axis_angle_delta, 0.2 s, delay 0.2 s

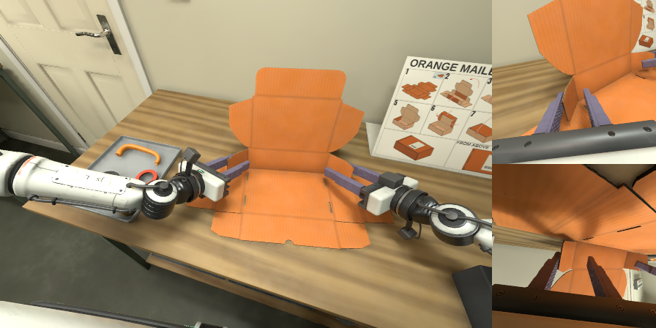R 552 -194 852, 75 54 -38, -56 83 9, 58. L 536 93 852, 80 -45 -39, -46 -88 9, 42. Base. Head 9 49. Camera 147 12 1296, 65 10 -75, 15 -99 0

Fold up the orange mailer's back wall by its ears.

right position: 0.0 0.0 0.0; rotation: -0.82 -0.08 -0.56 0.1
left position: 0.0 0.0 0.0; rotation: -0.94 -0.30 0.15 0.1; gripper: 5.8
base: 0.0 0.0 0.0
head: -0.1 0.0
